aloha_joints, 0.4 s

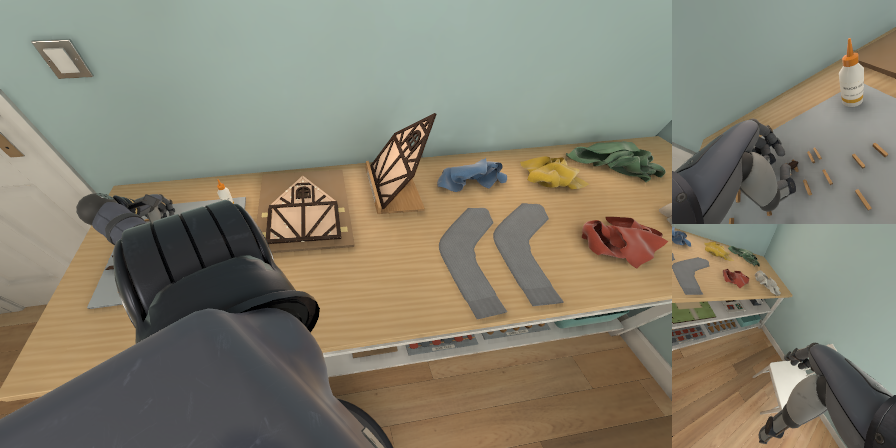R joints 70 122 -48 121 109 -69 6, 324 -488 408, 0 0 -100, 100 0 0, 96, tips 15 -12 123, 21 106 124, 4 106 125, -13 107 122, -28 104 102. L joints -8 34 117 63 30 -79 -49, -1 789 24, 19 -3 -98, -46 -89 -6, 5, tips 17 -33 106, 18 -62 108, 7 -43 74, -10 -41 66, -21 -39 59. Torso joints 746. Base. Head 55 50. Camera 94 63 653, 37 52 -77, 82 -58 0
[-0.146, 0.593, 2.050, 1.100, 0.527, -1.370, -0.853, 0.05, 0.017, -0.033, 0.106, 0.018, -0.062, 0.108, 0.007, -0.043, 0.074, -0.010, -0.041, 0.066, -0.021, -0.039, 0.059, 1.224, 2.128, -0.838, 2.105, 1.897, -1.197, 0.102, 1.00, 0.015, -0.012, 0.123, 0.021, 0.106, 0.124, 0.004, 0.106, 0.125, -0.013, 0.107, 0.122, -0.028, 0.104, 0.102, 0.746, 0.000, 0.000, 0.000, 0.956, 0.874]

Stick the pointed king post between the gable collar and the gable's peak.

[-0.148, 0.590, 2.050, 1.072, 0.529, -1.355, -0.861, 0.05, 0.017, -0.032, 0.106, 0.018, -0.061, 0.108, 0.006, -0.043, 0.074, -0.010, -0.041, 0.066, -0.021, -0.039, 0.059, 1.224, 2.128, -0.838, 2.105, 1.897, -1.197, 0.101, 1.00, 0.015, -0.012, 0.123, 0.021, 0.106, 0.124, 0.004, 0.106, 0.125, -0.013, 0.107, 0.122, -0.028, 0.104, 0.102, 0.746, 0.000, 0.000, 0.000, 0.955, 0.873]
